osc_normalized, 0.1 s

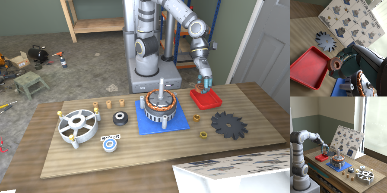R 424 168 104, 0 -1 -100, 100 0 0, 40, tips 12 12 105, 20 64 106, 5 65 105. Base. Camera 913 -127 527, -74 10 -67, 14 99 -1

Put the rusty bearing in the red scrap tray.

[-0.006, 0.049, -0.040, 0.000, 0.000, 0.000, 0.38, 0.000, 0.000, 0.000, 0.000, 0.000, 0.000, 0.000, 0.000, 0.000, 0.000, 0.000, 0.000]
